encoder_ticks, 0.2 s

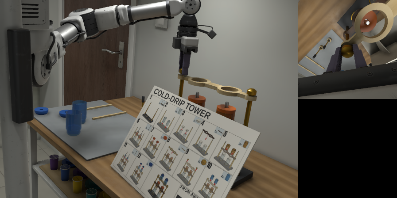R joints -30 101 77 87 80 103 162, 770 -136 304, 1 0 -100, -66 -75 0, 27. Torso joints 682. Base. Camera -218 -710 548, 77 56 -30, 60 -79 8
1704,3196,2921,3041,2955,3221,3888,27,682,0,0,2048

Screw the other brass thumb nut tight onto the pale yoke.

1704,3197,2922,3043,2952,3226,3887,37,682,0,0,2048
